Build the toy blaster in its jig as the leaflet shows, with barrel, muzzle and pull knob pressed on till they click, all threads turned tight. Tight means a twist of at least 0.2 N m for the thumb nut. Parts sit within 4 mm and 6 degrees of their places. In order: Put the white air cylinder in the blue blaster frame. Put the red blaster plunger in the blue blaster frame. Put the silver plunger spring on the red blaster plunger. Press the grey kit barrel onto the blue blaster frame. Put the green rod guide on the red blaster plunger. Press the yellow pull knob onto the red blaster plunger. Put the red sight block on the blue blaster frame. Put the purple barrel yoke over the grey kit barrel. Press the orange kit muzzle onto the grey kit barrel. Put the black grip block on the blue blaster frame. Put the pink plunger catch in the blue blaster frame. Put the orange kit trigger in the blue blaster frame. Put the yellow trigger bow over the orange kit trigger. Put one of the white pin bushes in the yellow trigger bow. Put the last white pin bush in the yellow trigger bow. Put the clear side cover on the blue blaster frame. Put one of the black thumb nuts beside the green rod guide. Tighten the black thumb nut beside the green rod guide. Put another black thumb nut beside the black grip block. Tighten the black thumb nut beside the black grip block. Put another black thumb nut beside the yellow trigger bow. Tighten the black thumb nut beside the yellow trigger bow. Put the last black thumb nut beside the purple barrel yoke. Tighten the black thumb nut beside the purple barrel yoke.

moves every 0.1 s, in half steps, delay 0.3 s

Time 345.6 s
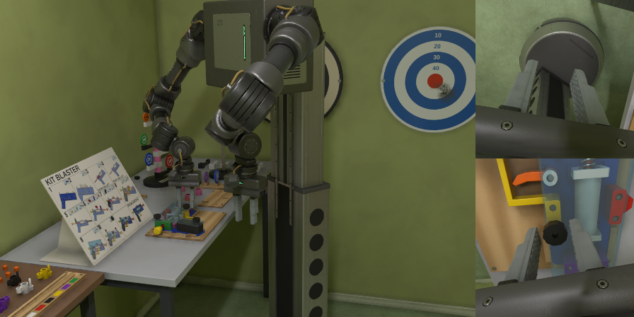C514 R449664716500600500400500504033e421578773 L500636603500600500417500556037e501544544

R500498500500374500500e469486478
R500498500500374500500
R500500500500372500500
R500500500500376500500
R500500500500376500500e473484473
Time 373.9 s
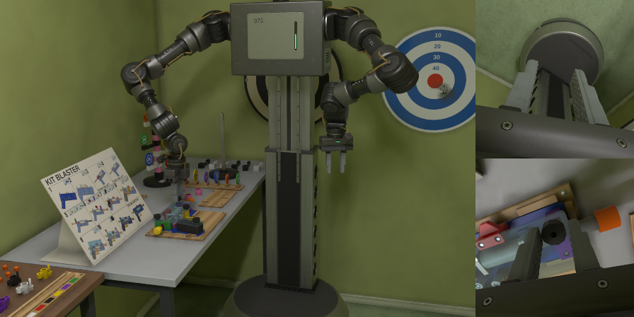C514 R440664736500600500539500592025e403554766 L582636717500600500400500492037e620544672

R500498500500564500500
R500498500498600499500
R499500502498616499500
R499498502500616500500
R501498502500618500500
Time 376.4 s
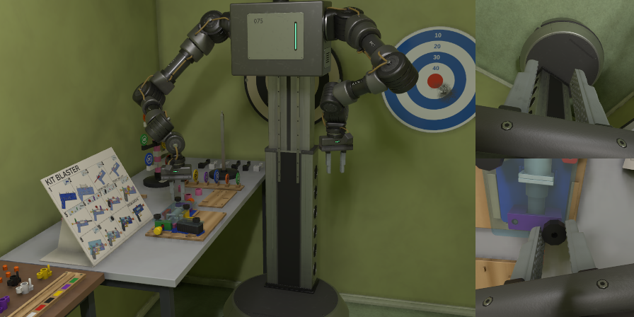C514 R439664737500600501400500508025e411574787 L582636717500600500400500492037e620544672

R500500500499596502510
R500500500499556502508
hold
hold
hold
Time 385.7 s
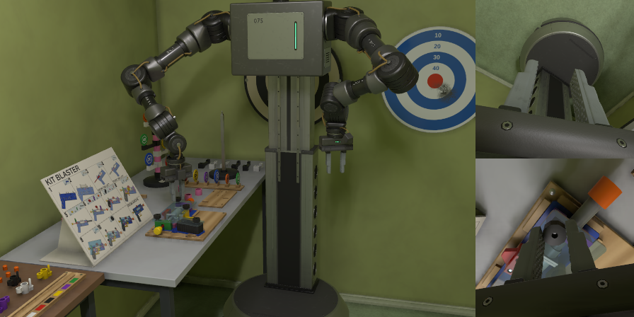C514 R439664737500600500584500554025e403557770 L582636717500600500400500492037e620544672

R500500500500622500500
R500500500500624500500e502516520
R500500500500622500500
R500500500500622500500
R500500500500624500500
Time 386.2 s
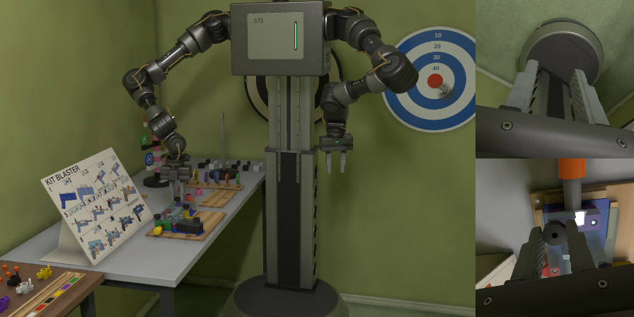C514 R439664736500600500596500472025e404560774 L582636717500600500400500492037e620544672

R500500500500624500500
R500500500500624500500
R502500501500622500500
R502500501500624500500
R502500501500624500500e510516516
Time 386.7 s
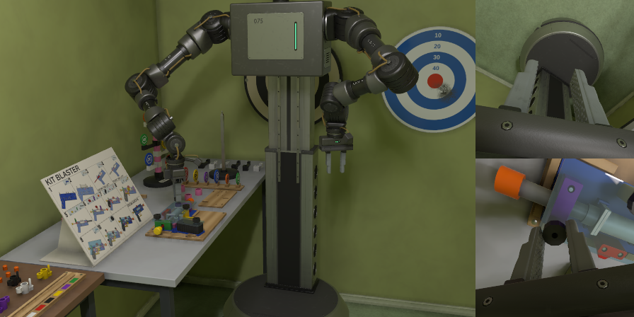C514 R439664736500600500510500400025e406566781 L582636717500600500400500492037e620544672

R500500500500622500500
R500500500500624500500
R500500500500624500500
R500500500500624500500
R500500500500624500500
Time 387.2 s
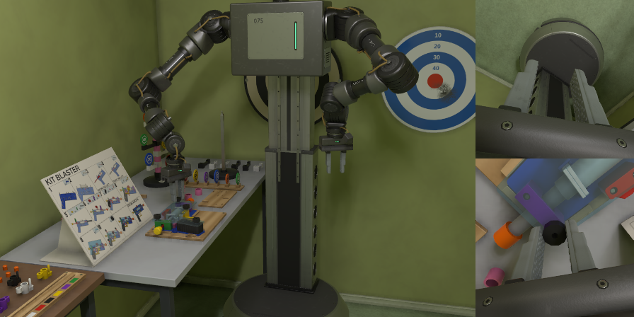C514 R439664736500600500416500445025e409571785 L582636717500600500400500492037e620544672

R502500501500624500500
R502500501500622500500e515518511
R502500501500622500500
R500500500500616500510
R500500500500576500508
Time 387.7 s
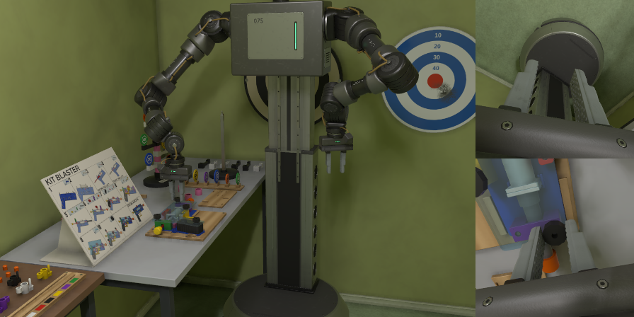C514 R439664737500600500408500539025e412576789 L582636717500600500400500492037e620544672

R500500500500534500500
hold
hold
hold
hold
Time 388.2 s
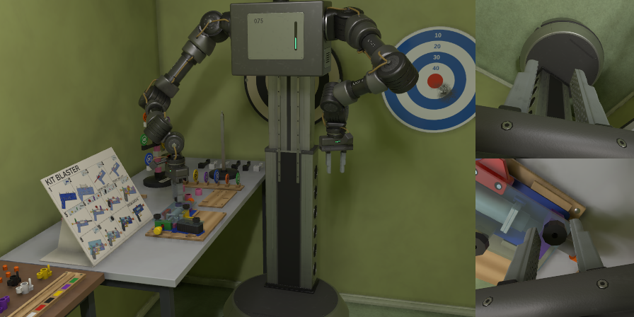C514 R439664737500600500453500588033e415579791 L582636717500600500400500492037e620544672

hold
R500498500500452500500
R500498500500404500500
R501500498500380500500
R502500499500378500500
R500500500500378500500
R500498500500380500500
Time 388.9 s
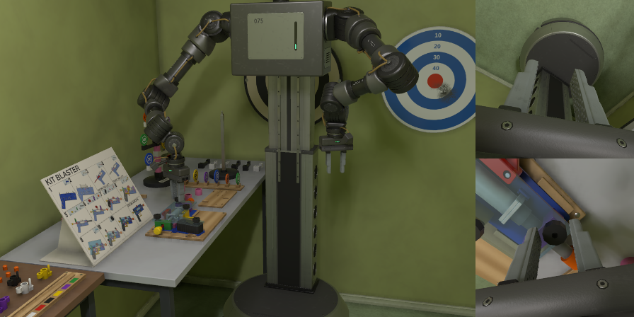C514 R439664737500600500420500560033e413577789 L582636717500600500400500492037e620544672

R502500501500380500500
R502500501500380500500e484476478
R500500500500380500500
R500498500500380500500
R500498500500378500500
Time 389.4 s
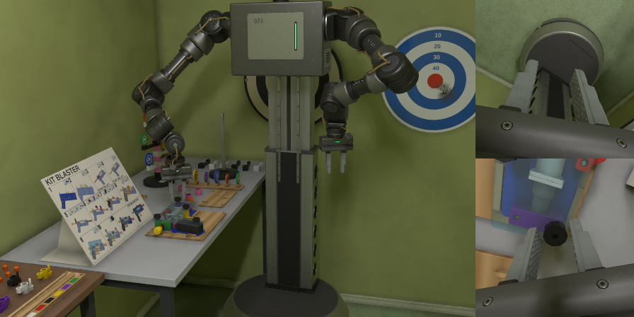C514 R440664736500600500409500459033e409571785 L582636717500600500400500492037e620544672

R502500501500378500500
R500500500500378500500
R500498500500378500500
R499498502500380500500
R499500502500380500500
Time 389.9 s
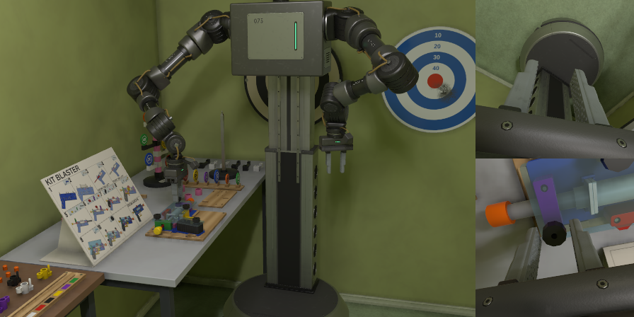C514 R440664736500600500492500400033e406566780 L582636717500600500400500492037e620544672

R499500502500378500500
R500500500500378500500e491476474
R500500500500380500500
R501498498500380500500
R500498500501380498500
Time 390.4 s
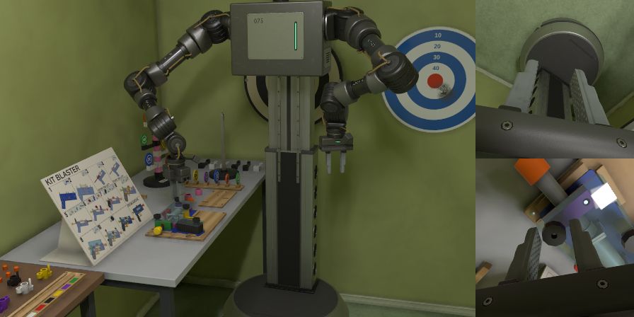C514 R440664737500600500584500446033e404561776 L582636717500600500400500492037e620544672

R500500500501380498500
R500500500500378500500
R500500500500378500500
R500498500500380500500
R500498500501388498484
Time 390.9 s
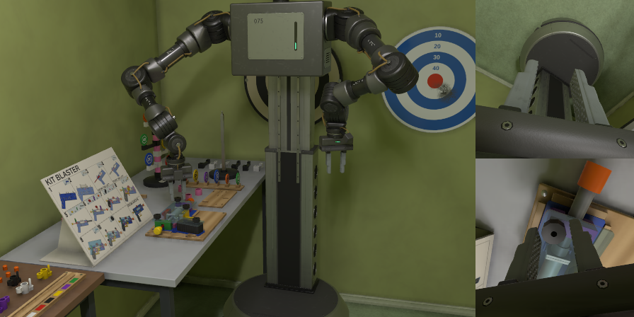C514 R439664736500600501593499538033e403557771 L582636717500600500400500492037e620544672

R500498500500426500500
R500500500500470500500
hold
R500500500500508500500
R500500500500548500500
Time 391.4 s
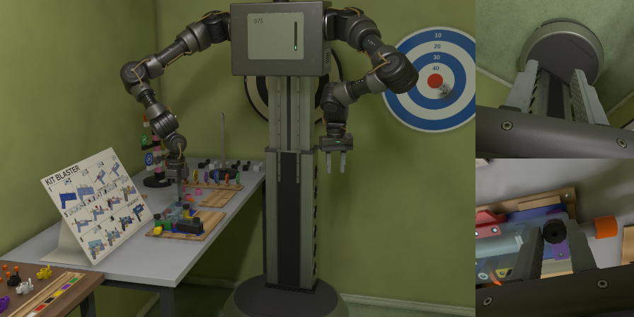C514 R439664736500600501521500598025e403553766 L582636717500600500400500492037e620544672

R500500500500590500500e499510516
R500500500500612500500
R500500500500614500500
R502500501500614500500
R502500501500618500500
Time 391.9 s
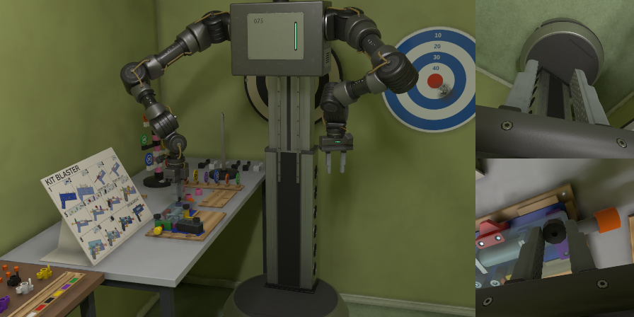C514 R439664736500600501558499581025e403555768 L582636717500600500400500492037e620544672

R500500500500618500500
R499500502499618502500
R499500502499616502500
R501500502500616500500
R502500501502618501500e507516512
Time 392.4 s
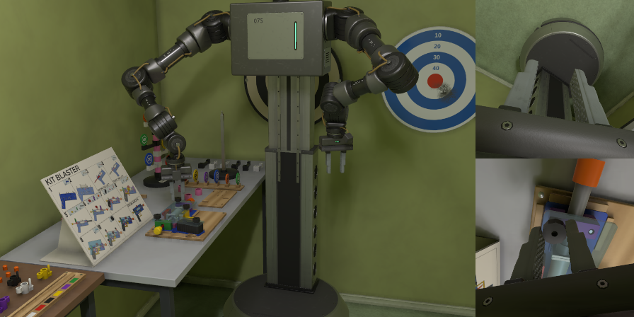C514 R439664736501600500600499492025e403560775 L582636717500600500400500492037e620544672

R502500501502618501500
R502502501502618501500
R502502501502618501500
R502502501502618501500
R502502501502618501500
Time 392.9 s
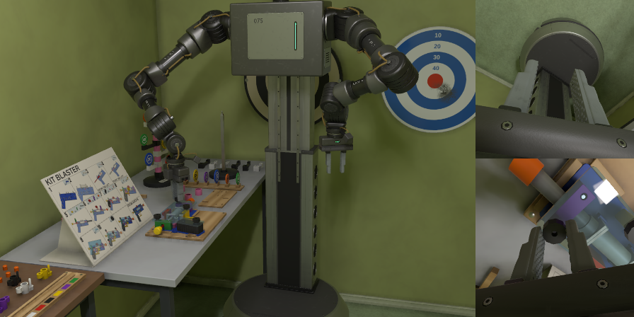C514 R439664736500600500544500410025e405565779 L582636717500600500400500491037e620544672

R502502501502618501500
R502502501502616501500
R502502501500618500500e511516512
R501502498500618500500
R501502498500616500500
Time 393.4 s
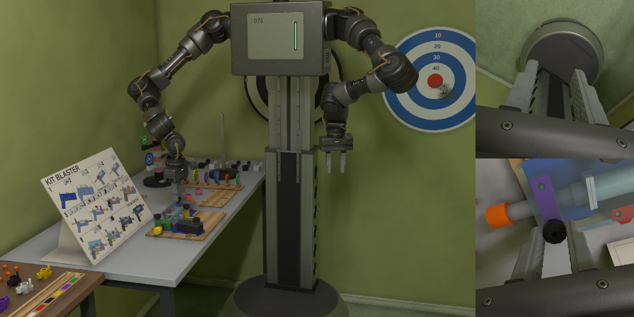C514 R439664737500600500454500411025e407569783 L582636717500600500400500492037e620544672

R501502498500616500500
R501502498500618500500
R501502498500618500500
R500502500500616500500
R500502500500608500510
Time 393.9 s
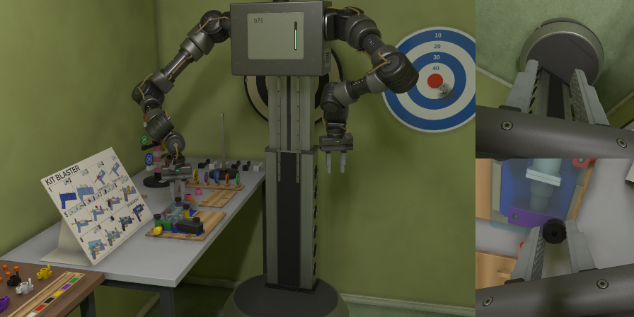C514 R439664737500600500400500493025e411574787 L582636717500600500400500492037e620544672

R500502500500572500508
R502502501500530500500
hold
hold
R501498498500500500500
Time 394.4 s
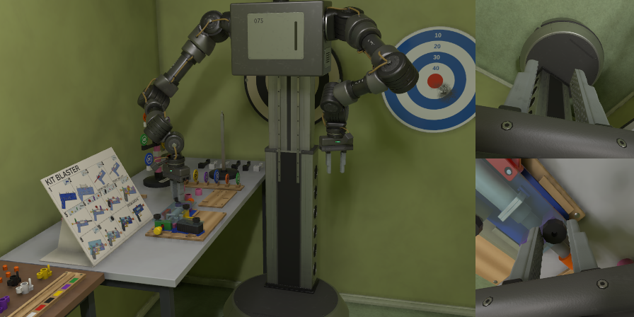C514 R439664737500600500436500577035e415579791 L582636717500600500400500492037e620544672

hold
hold
hold
R499500502500450500500
R499500502500400500500e479478487
R498500499500378500500
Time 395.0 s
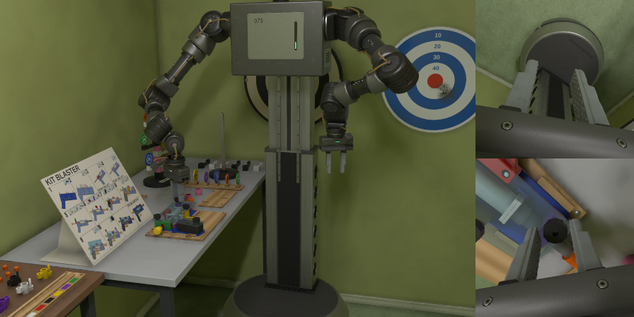C514 R440664736500600500437500578033e415579790 L582636717500600500400500492037e620544672

R500500500500376500500
R500500500500374500500
R500500500500372500500
R500500500500374500500
R500500500500374500500
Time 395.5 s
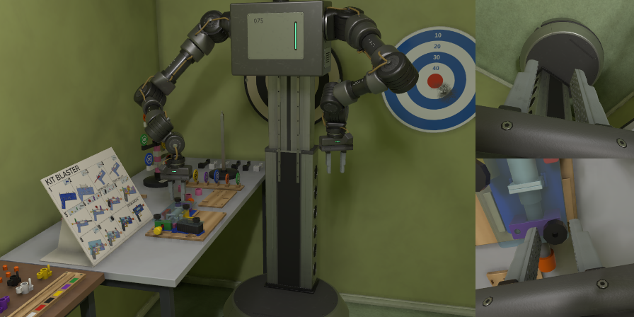C514 R439664737500600501401500512033e411574787 L582636717500600500400500492037e620544672

R498500499500374500500
R499500502500374500500
R500500500500376500500e486474479
R500500500500376500500
R498498499500376500500
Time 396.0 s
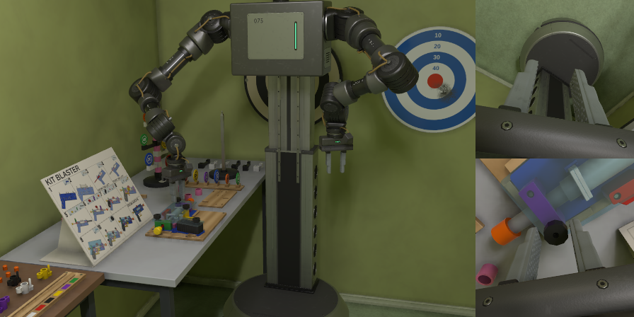C514 R439664737499600500446500416033e408569783 L582636717500600500400500492037e620544672

R500498500500374500500
R500500500500372500500
R502500501500372500500
R500500500500376500500
R500500500500382500484
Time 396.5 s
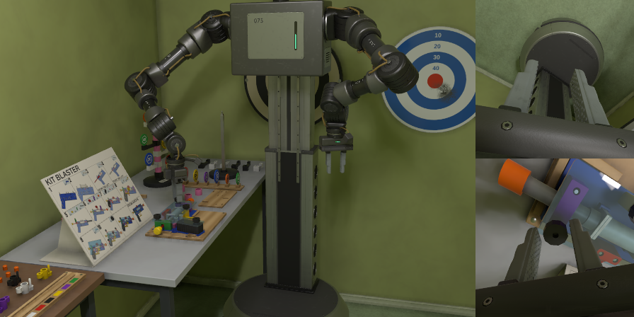C514 R439664737500600499561500420033e404563777 L582636717500600500400500492037e620544672

R500500500502424501500
R500500500500470500500
hold
R500500500500508500500
R500500500500548500500
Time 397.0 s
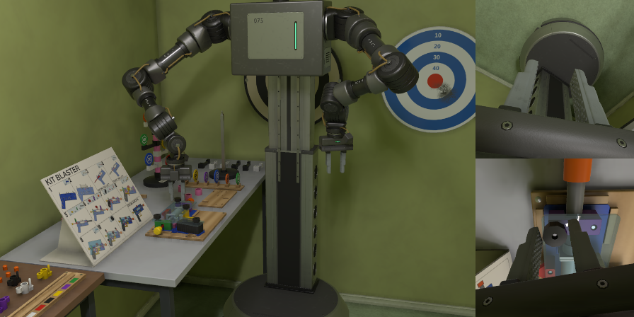C514 R439664737500600500600500497025e403559774 L582636717500600500400500492037e620544672

R500500500500592500500
R500500500500616500490e504516516
R500500500500622500500
R500500500500622500500
R500500500500622500500
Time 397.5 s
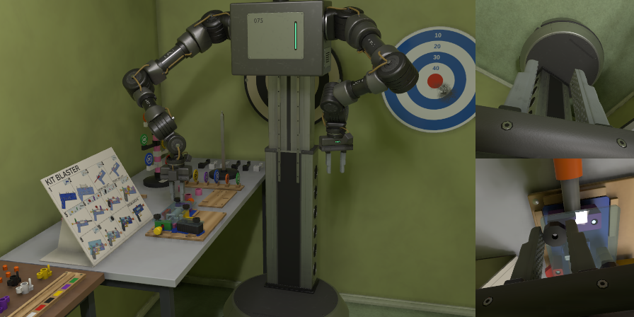C514 R439664736500600500590500457025e404562776 L582636717500600500400500492037e620544672

R500500500500620500500
R499500502500620500500
R499500502500622500500
R499500502500622500500
R499500502500622500500e510516516
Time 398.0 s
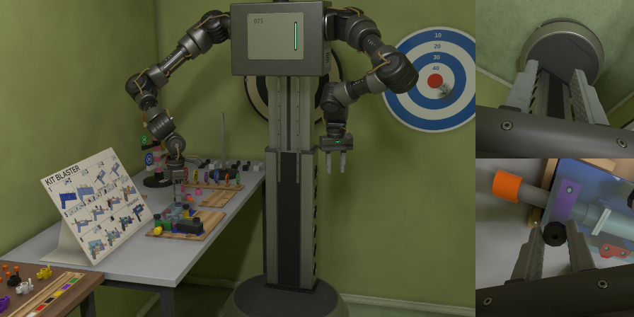C514 R439664736500600500505500400025e406567781 L582636717500600500400500491037e620544672

R499500502500622500500
R500500500500624500500
R500500500500616500500
R501500498500576500500
R500500500
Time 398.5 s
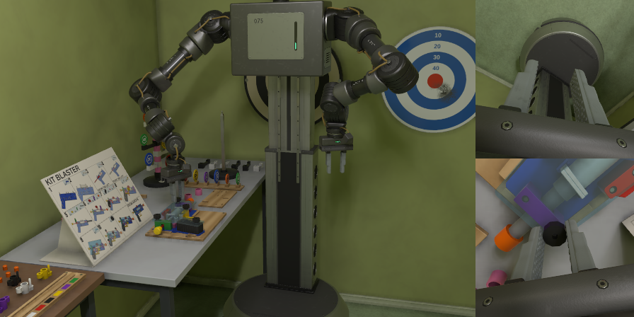C514 R439664737500600500415500447025e409572786 L582636717500600500400500492037e620544672

hold
hold
R500500500500504500510
hold
hold
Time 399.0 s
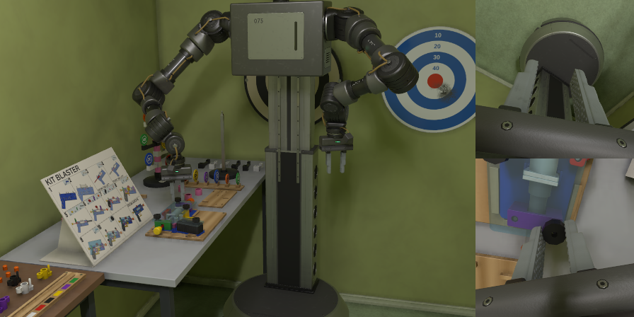C514 R439664737500600500401500488023e411574787 L582636717500600500400500492037e620544672

hold
R500490500
R500470500
R496442499498492499540e472466489
R488416498498478499540e453436477
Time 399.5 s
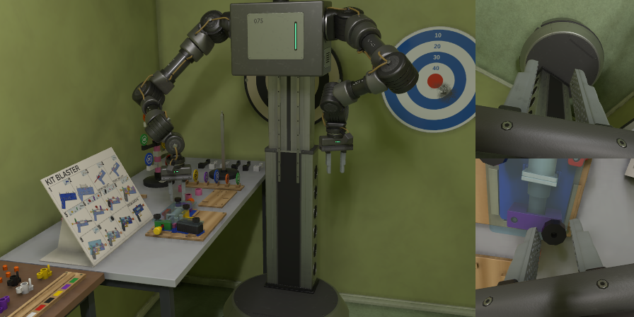C514 R439664737500600500401500489033e410574787 L582636717500600500400500492037e620544672

R476394497500460500540e438406464
R463378497502440501540e432382463
R458378500502430501540e438374469
R458386500502430501537e448378480
R468410501502444501500e464402487
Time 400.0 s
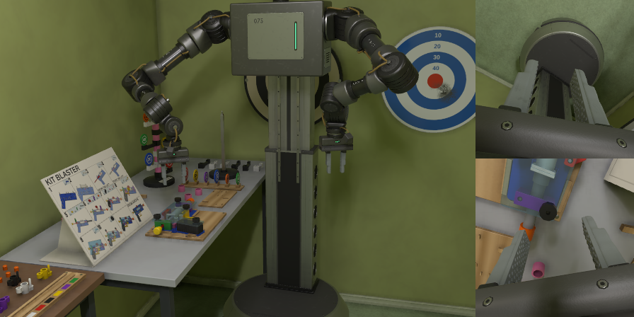C514 R435642736500600499407500464073e398556781 L582636717500600500400500491037e620544672

R477436499502462501500e477430493
R487464500502478501500e487456496
R496486499
hold
R500500500
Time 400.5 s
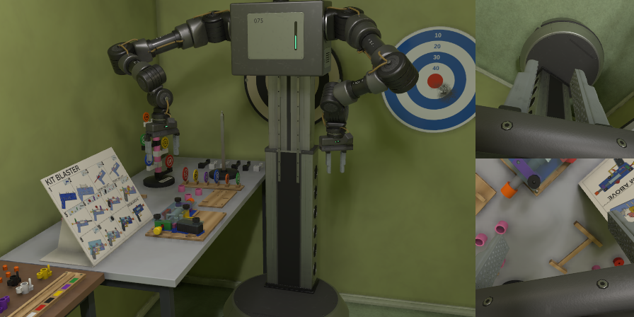C514 R428622736499600499429499429110e390535778 L582636717500600500400500492037e620544672

hold
hold
hold
hold
hold
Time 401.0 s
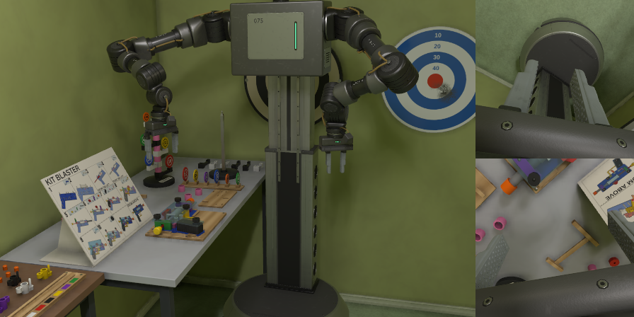C514 R428621736499600500431500428110e390533778 L582636717500600500400500492037e620544672

hold
hold
hold
hold
